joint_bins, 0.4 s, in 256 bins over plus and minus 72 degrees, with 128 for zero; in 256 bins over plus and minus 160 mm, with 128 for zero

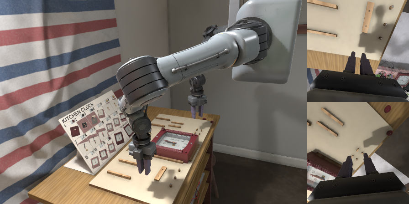R joints 80 48 -120 123 -60 -25 23, 304 -227 113, 0 0 -100, -69 -72 0, 35. L joints 81 59 -117 111 -59 -16 -132, 367 320 115, 0 0 -100, -100 1 0, 18. Torso joints 730. Base. Camera -9 960 697, 41 -83 -37, -90 -42 -6

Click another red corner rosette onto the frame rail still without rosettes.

123 166 123 135 141 122 113 96 128 128 128 128 128 128 128 49 127 128 128 128
